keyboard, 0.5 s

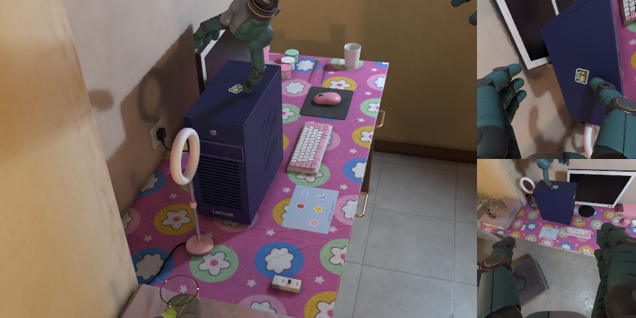R 584 635 1489, -82 57 -1, 5 8 100, 202, tips 0 -119 232, 37 116 235, 0 116 235, -37 116 235. L -85 784 1515, -43 82 38, 60 57 -56, 167, tips 0 100 232, 37 -94 235, 0 -94 235, -37 -95 234. Camera 2009, -4 61 79, 100 7 0

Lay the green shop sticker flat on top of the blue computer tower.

L> d32 r46 s31 i4 j4 z35 thumb 0 13 1 index 0 -17 0 middle 0 -17 0 ring 0 -17 0
